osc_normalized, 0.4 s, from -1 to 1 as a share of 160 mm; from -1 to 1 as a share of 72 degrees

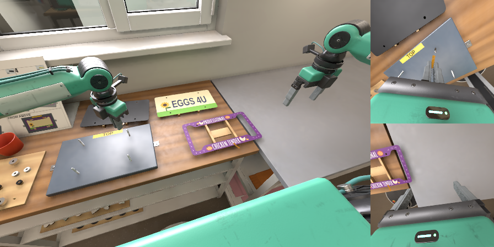R 429 -551 174, 0 0 -100, 0 -100 0, 110. L 549 115 107, 2 5 -100, -73 -68 -5, 6. Base. Head -16 48. Camera 130 -23 526, 64 -18 -75, -28 -96 0

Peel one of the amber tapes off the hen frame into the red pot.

[0.000, 0.000, 0.000, 0.000, 0.000, 0.000, -1.00, 0.116, 0.564, 0.002, 0.010, -0.011, 0.130, 0.99, 0.000, 0.000, 0.000, 0.000, 0.000]
